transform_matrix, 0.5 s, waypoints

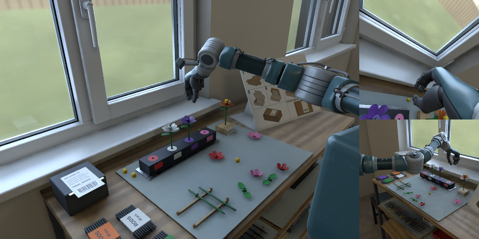R 764 -74 985, 5 -2 -100, 100 -6 5, 13, tips 16 35 123, 23 64 125, 6 62 124, -10 40 65, -21 39 59. Base. Camera -43 375 1329, 82 -40 -42, -45 -89 -3
matrix: 0.063 0.997 0.054 0.764 0.998 -0.062 -0.019 -0.074 -0.015 0.055 -0.998 0.985; gripper: 0.013; thumb: 0.016 0.035 0.123; index: 0.023 0.064 0.125; middle: 0.006 0.062 0.124; ring: -0.010 0.040 0.065; little: -0.021 0.039 0.059
base: 0.000 0.000 0.000

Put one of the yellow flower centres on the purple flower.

matrix: 0.494 0.866 0.077 0.800 0.870 -0.491 -0.050 -0.126 -0.006 0.092 -0.996 0.886; gripper: 0.021; thumb: 0.015 0.029 0.124; index: 0.023 0.065 0.126; middle: 0.006 0.065 0.126; ring: -0.010 0.040 0.066; little: -0.021 0.039 0.060
